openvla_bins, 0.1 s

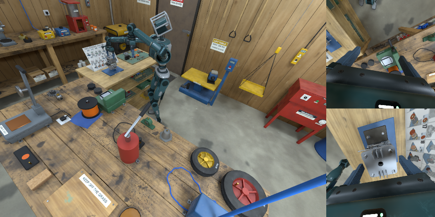R -677 -674 1760, -12 71 69, -81 -47 35, 100. L -282 -510 1249, -12 71 69, 25 70 -67, 110. Base. Camera 1887, 12 -71 -69

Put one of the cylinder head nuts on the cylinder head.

129 121 122 128 128 128 231 128 128 128 128 128 128 255 128 128 128
